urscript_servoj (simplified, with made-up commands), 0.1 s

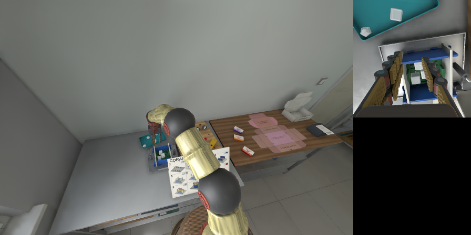R joints -24 35 26 70 0 49 23, 656 281 1001, -1 0 -100, 1 -100 0, 37. Torso joints 338. Base. Camera 59 186 1834, 72 -8 -69, -10 -99 0
servoj([-0.4204, 0.6192, 0.4479, 1.2255, 0.0023, 0.8524, 0.4051])
rq_move(183)
set_torso([0.338])
set_base([0.000, 0.000, 0.0000])

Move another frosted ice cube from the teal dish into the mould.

servoj([-0.4177, 0.8043, 0.3805, 1.0406, 0.0056, 0.9132, 0.5235])
set_base([0.000, 0.000, 0.0001])
